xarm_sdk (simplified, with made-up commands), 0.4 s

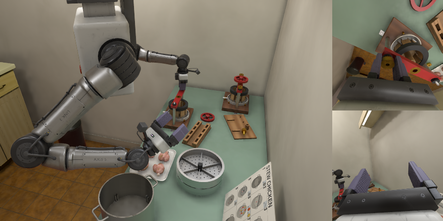R 199 -324 1256, 82 28 49, 28 -96 9, 94. L 457 378 1011, 0 0 -100, -19 -98 0, 29. Base. Camera -6 -991 1757, 21 81 -54, 97 -25 0
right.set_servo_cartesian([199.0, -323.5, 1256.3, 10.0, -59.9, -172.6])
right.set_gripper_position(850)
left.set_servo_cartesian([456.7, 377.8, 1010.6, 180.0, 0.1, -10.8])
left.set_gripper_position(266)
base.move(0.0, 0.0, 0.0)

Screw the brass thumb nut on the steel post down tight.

right.set_servo_cartesian([199.1, -323.6, 1256.4, 10.0, -59.9, -172.6])
left.set_servo_cartesian([457.1, 377.7, 1010.6, 180.0, 0.1, -12.2])
left.set_gripper_position(401)
base.move(0.1, 0.1, 0.0)
